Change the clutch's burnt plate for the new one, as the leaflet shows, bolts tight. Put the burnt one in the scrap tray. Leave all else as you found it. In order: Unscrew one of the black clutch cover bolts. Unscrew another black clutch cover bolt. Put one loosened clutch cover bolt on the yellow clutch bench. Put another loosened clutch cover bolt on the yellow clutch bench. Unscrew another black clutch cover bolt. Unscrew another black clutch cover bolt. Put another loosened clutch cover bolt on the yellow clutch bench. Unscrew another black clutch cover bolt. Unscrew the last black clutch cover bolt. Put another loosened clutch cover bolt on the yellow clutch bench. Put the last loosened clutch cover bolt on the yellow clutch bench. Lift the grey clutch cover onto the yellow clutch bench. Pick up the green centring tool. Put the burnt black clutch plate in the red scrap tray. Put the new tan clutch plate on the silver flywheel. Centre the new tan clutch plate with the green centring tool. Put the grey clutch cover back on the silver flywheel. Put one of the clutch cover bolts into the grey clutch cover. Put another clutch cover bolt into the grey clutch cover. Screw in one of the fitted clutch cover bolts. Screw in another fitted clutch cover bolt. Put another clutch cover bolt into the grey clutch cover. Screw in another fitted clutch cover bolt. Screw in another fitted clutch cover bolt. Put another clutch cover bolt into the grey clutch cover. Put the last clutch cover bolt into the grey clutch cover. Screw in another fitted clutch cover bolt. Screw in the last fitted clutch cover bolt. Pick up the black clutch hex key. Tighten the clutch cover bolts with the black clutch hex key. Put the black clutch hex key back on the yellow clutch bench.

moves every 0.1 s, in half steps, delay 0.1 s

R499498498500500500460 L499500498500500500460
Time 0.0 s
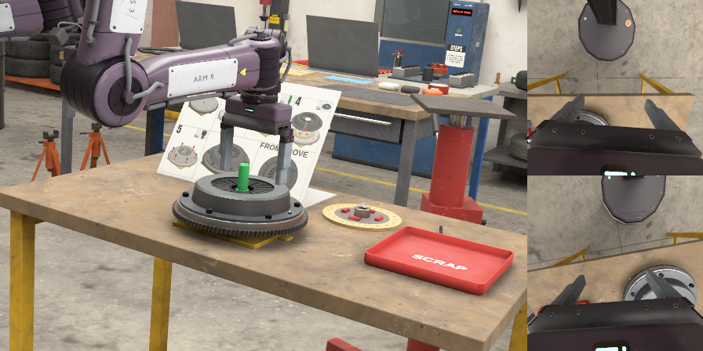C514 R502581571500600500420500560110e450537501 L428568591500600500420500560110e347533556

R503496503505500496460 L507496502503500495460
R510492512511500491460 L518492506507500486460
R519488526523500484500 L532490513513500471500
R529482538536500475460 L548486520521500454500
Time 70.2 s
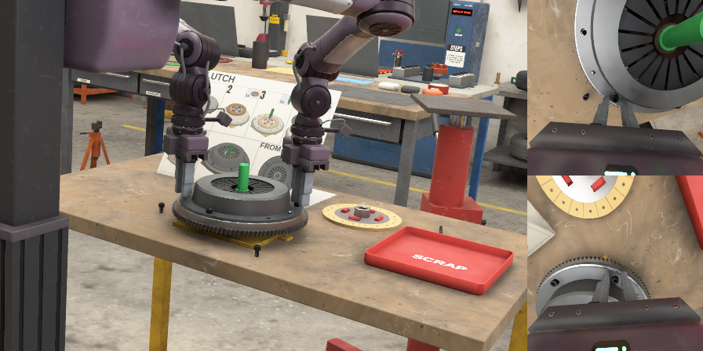C514 R529609630500600500534500406021e549504568 L468609631500600500534500406020e418501669

R497500492500612500500e500520493 L496498505500612500500
R497498492500608500500 L499498506502610499500
R497498495500600500480 L500498503500600500480
R495498496500576500500 L498498501500574500500
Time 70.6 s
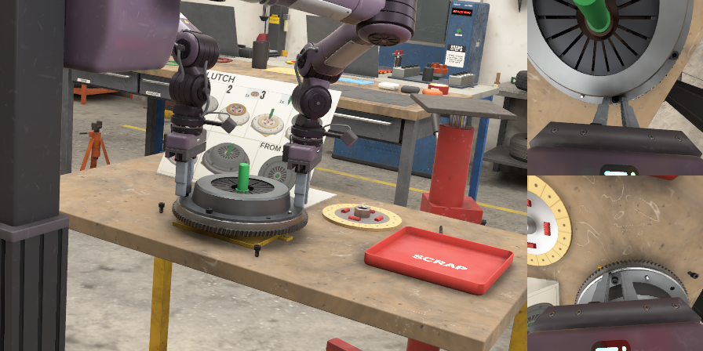C514 R529609629500600500454500411021e550508565 L468609632500600500453500412020e422494668

R496498498500544500500 L498498501499544498500
R497498500500506500500 L496500501500506500500
R498498501500472500500 L497500500500472500500
R500498503499436498500 L497498495500436500500
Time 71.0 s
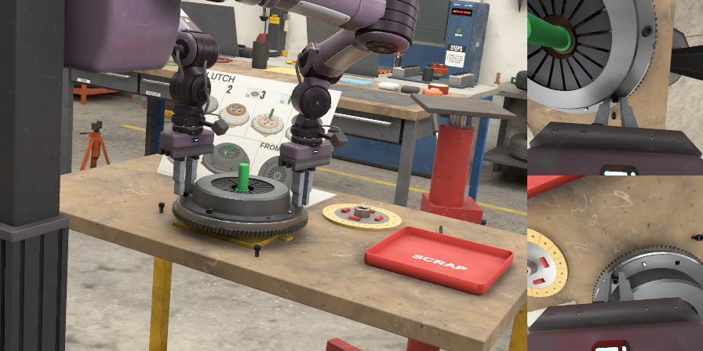C514 R529609628500600500433500426012e550509564 L469609632500600500433500426013e422492667

R498498504499410498500e497480520 L495498493500408500500e486524508
R498498504500394500500 L495498493500394500500
R496498505500388500500 L497500492500388500500
R495498503500392500500 L498500494500392500500
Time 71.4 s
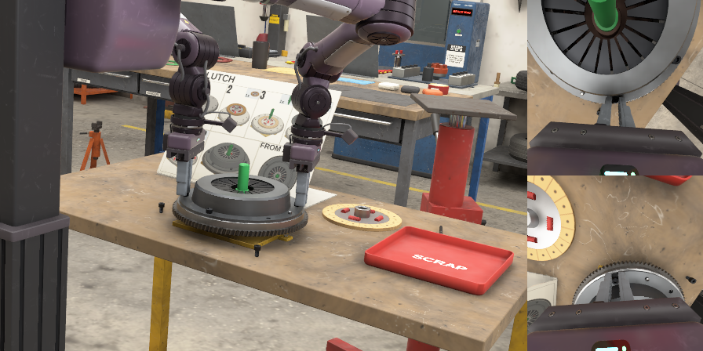C514 R529609630500600500501500400012e549505568 L468609631500600500501500400012e418500669

R494498502500400500510e495478521 L500500493500402500510
R496498501500424500508 L499500496500424500508
R494498499500454500500 L498500497500454500500
R498498497500494500500 L497500500500494500500
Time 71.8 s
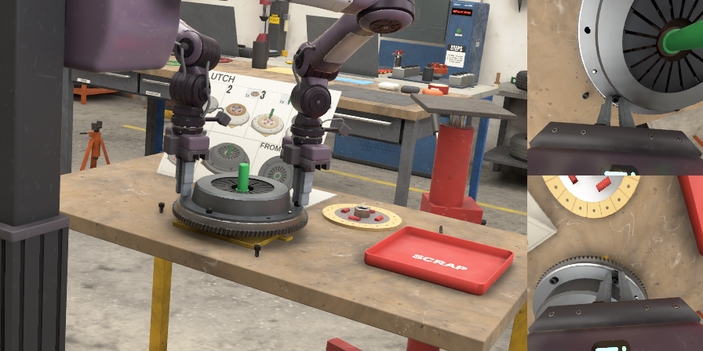C514 R529609631500600500558500419012e549501570 L468609631500600500559500419012e416505669

R498498497500530500500 L497500500499530498500
R499498496500564500500 L498498501499564498500
R501498494500590500500 L495498503500590500500
R500500493500606500500 L496498505502606499500e519460496
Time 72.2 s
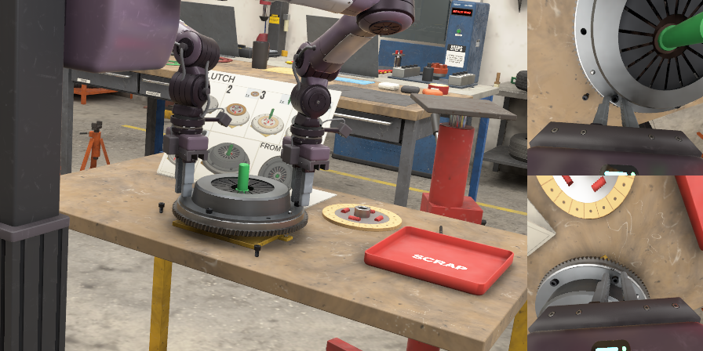C514 R529609630500600500534500406020e549504568 L468609631500600499534499406020e417502669

R498498494500612500500 L499498506502612499500
R498498494500608500500e500514493 L498498504500608500500
R494498495500600500480 L500498503500598500480
R495498496500576500500 L500498503500574500500
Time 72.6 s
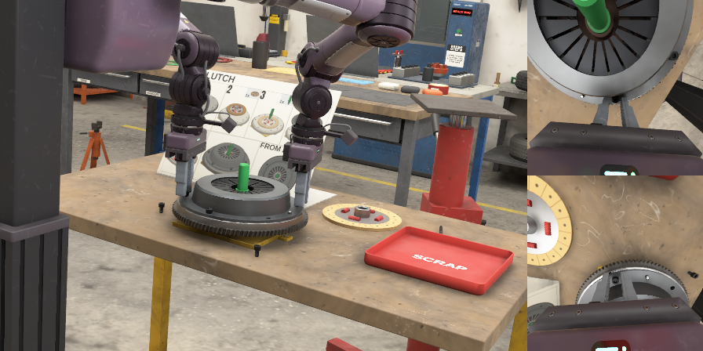C514 R529609629500600500462500407020e550507566 L468609632500600500462500407020e421495668

R496498498500544500500 L498500501500546500500
R497498500500506500500 L497500500500508500500
R498498501499472498500 L496498498499472498500
R500498503499436498500 L495498496499436498500
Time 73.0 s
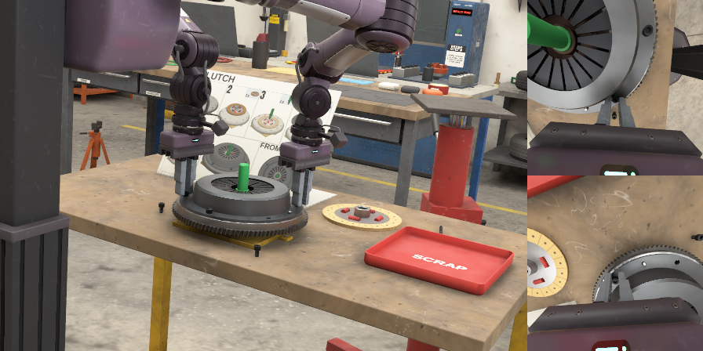C514 R529609629500600500433500426012e550509564 L469609632500600500433500426012e423492667

R500498503500410500500 L495498493500408500500
R498498504500394500500e497478520 L495498493498394501500
R498498504502388499500 L497498492498390501500
R495498503502392499500 L498498494500392500500
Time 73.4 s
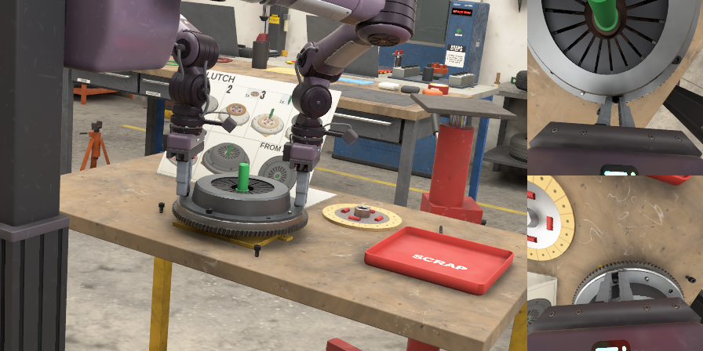C514 R529609629500600500490500401012e550506567 L468609632500600500490500401012e419499669

R495498503500402500510 L498498494500400500510e487528502
R496498501500424500508 L499498496500424500508
R496498498500454500500 L498498497500456500500
R498498497500494500500 L497498500500494500500
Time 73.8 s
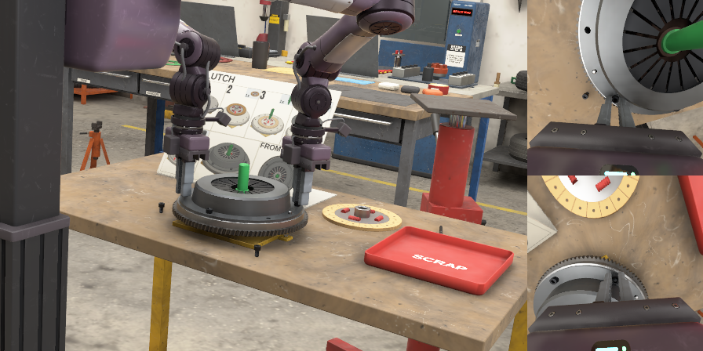C514 R529609631500600500561500421012e549501570 L468609631500600500562500421017e416506669

R499498496500530500500 L497498500499528498500
R499498496500564500500 L498500501499564498500
R499500496500590500500e499514498 L497500502500592500500
R499498496500606500500 L498498504502606499500
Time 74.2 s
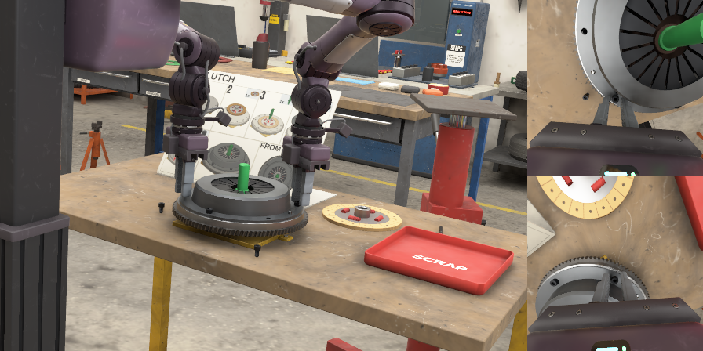C514 R529609630500600500534500406020e549504568 L468609631500600499534499406020e417502669

R498498494500612500500 L496498505502610499500e523456494
R497498492500608500500 L496498505500608500500
R495498493500598500480 L500498503500600500480
R495498496500574500500 L500498503500574500500
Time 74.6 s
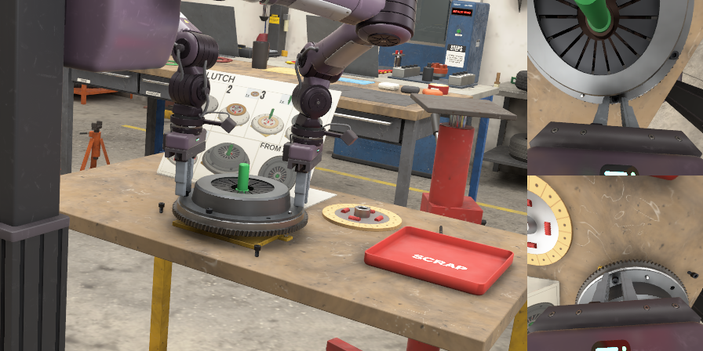C514 R529609629500600500462500407020e550507565 L468609632500600500462500407020e421495668

R496498498500546500500 L498498501500546500500
R497498500499508498500 L497500500500508500500
R498500501499472498500 L496500498500470500500
R500498503500436500500e499484513 L495500496499436498500
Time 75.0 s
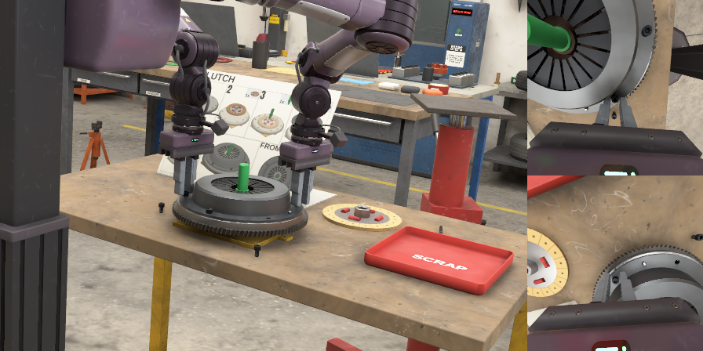C514 R529609629500600500435500424011e549509565 L469609632500600500435500424011e422493667

R500498503500408500500 L497500495499410498500
R498498504500394500500 L495500493500394500500
R498498504500388500500 L497500492500388500500
R495498503500392500500e495478523 L498500494500390500500
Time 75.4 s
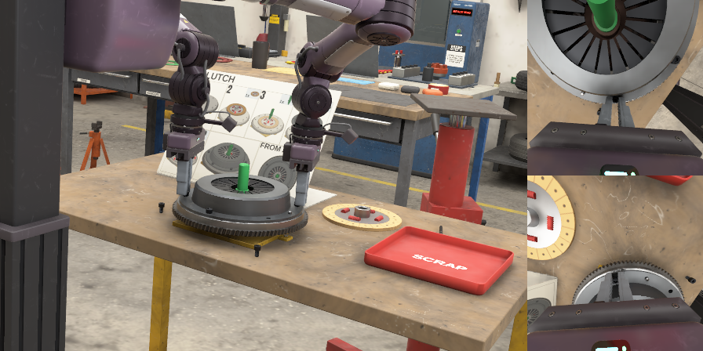C514 R529609630500600500490500401011e550506566 L468609632500600500489500401010e419498669

R495498503500402500510 L498500494500400500510
R496500501500424500500 L499500496500426500500
R497500500502452499500 L498500497498452501500
R496500498500476500500 L498500497500476500500
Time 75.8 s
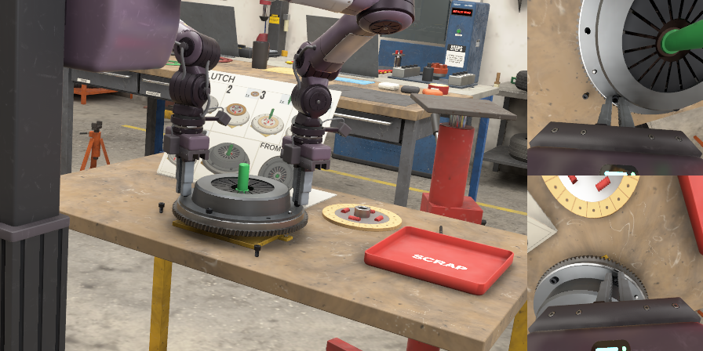C514 R529609631500600500558500419011e549502570 L468609631500600500558500419010e416506669

hold
hold
hold
hold
hold
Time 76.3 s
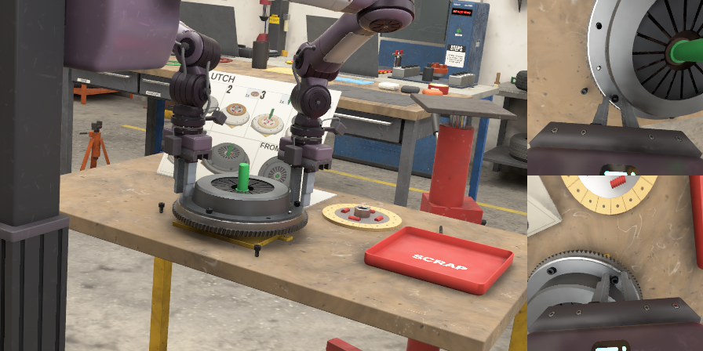C514 R529609630500600500567500425021e549501570 L469609630500600500566500425020e415507669

R499498498500518497500 L497498500499516498500e503490500
R500498497500538497500 L497498502500536500500
R499498496500564500500 L497498502500564500500
R499498496501590502500 L497500502500590500500
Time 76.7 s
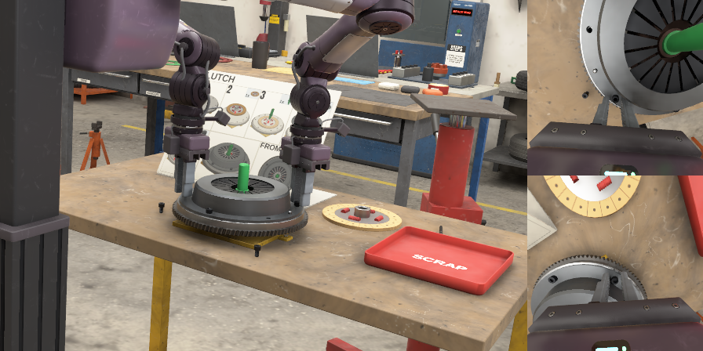C514 R529609630500600500542500409021e549503569 L468609631500600500543500410020e416504669

R498498494500606500500e500518493 L498500504500606500500
R497498492500612500500 L496498505500612500500
R497498495500608500500 L496498505499608498500e518458495
R495498493500598500480e498518494 L498498504499600498480
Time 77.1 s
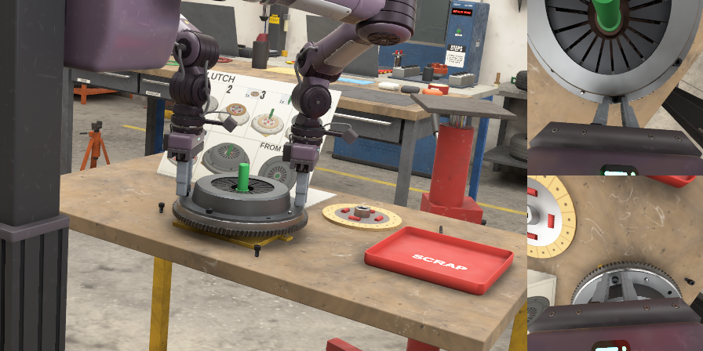C514 R529609629500600500471500404021e550506566 L468609632500600500472500404020e419498669

R497498495500574500500e497508500 L500498503500576500500
R496498498500546500500 L501498502500544500500
R496500498500508500500 L497500500500506500500
R498498501500470500500 L496498498500472500500
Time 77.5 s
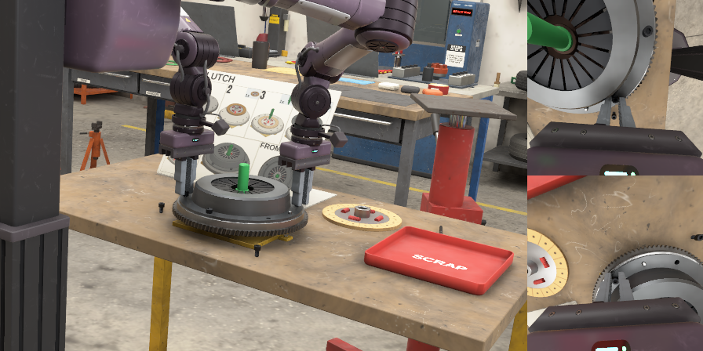C514 R529609628500600500431500428012e550509565 L469609632500600500431500427012e423491667

R500498503500436500500 L495498496500436500500
R498498504500410500500 L495498496500408500500
R498498504500394500500 L495498493500394500500
R496498505502388499500e496476522 L497498492500390500500
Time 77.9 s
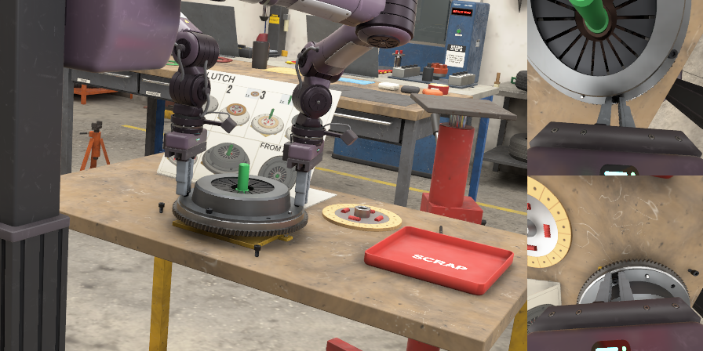C514 R529609629500600500479500402012e550507566 L468609632500600500479500402012e420496668

R495498503500392497500 L498498494500392500500
R494498502499402498510 L498498494500402500510
R496498501500424500508 L499498496500426500508
R494500499500454500500 L498498497500454500500
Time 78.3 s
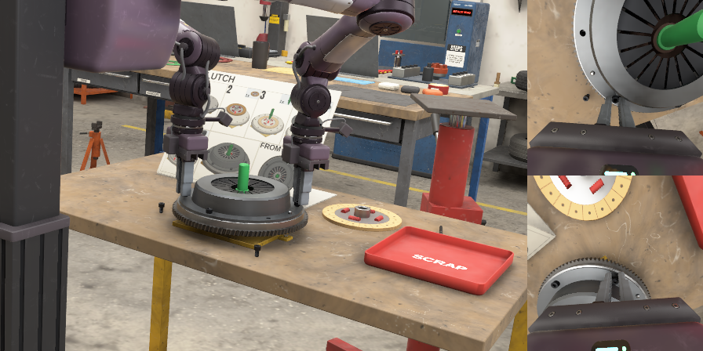C514 R529609631500600500554500416012e549502569 L468609631500600500554500416012e416504669

R498500497500494500500 L496498498500492500500
R498500494500530500500 L497498500500530500500
R499498496500564500500 L496498501500564500500
R499498496500590500500e499516496 L495498503500590500500
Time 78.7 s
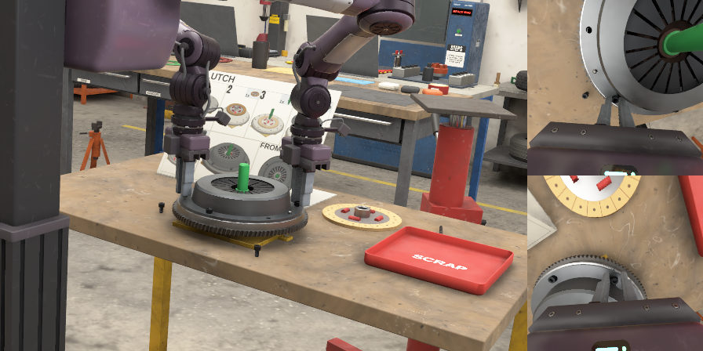C514 R529609630500600500550500413020e549502569 L468609631500600500550500413012e416505669

R499498496500606500500 L495498503500606500500
R498498494500612500500 L496498505500612500500e523456494
R497498492500608500500 L499498506500608500500
R497498495500600500480 L500498503500600500480
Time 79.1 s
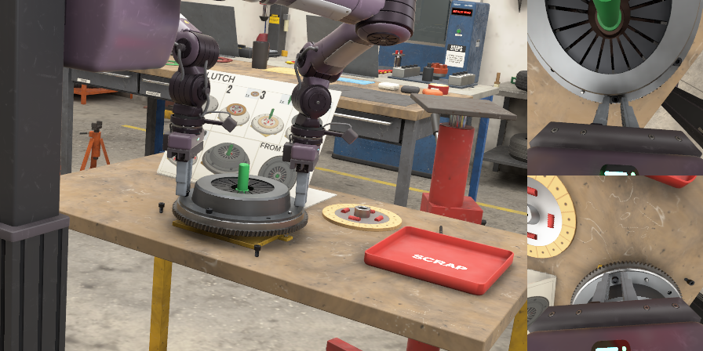C514 R529609629500600500462500407020e550507565 L468609632500600500463500407020e421495668

R495498496500576500500 L498498501499576498500
R496498498500546500500 L498500501499546498500
R497498500500506500500 L497500500500506500500
R497498500500470500500e500490510 L496500498500470500500
